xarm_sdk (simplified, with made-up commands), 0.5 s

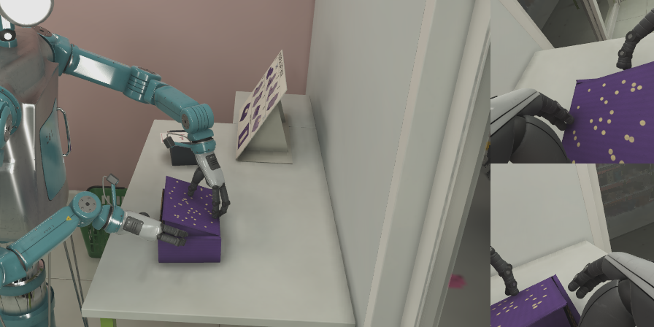R 415 -106 94, 59 60 -54, 71 -70 0, 68, tips 11 5 125, 21 88 125, 4 89 125. L 499 0 105, -22 10 -97, -67 71 22, 84, tips 13 1 126, 20 -97 126, 4 -98 126. Base. Camera 442 -1317 933, 11 87 -47, 99 -10 5
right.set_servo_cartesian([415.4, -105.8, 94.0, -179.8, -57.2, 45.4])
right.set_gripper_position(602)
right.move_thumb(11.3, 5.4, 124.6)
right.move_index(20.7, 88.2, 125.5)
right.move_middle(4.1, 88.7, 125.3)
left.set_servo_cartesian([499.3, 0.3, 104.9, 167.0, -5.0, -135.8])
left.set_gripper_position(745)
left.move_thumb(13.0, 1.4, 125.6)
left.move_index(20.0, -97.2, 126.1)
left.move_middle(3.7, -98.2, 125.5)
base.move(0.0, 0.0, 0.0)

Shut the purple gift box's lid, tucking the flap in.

right.set_servo_cartesian([410.4, -119.3, 101.1, -179.9, -57.4, 45.2])
right.set_gripper_position(563)
right.move_thumb(17.7, 10.1, 124.3)
right.move_index(20.6, 88.4, 125.5)
right.move_middle(3.8, 88.5, 125.3)
left.set_servo_cartesian([492.3, 0.3, 96.9, 169.4, -5.2, -136.0])
left.set_gripper_position(705)
left.move_thumb(15.1, -1.0, 125.6)
left.move_index(21.3, -95.3, 126.1)
left.move_middle(3.7, -98.4, 125.5)
base.move(0.1, 0.1, 0.0)
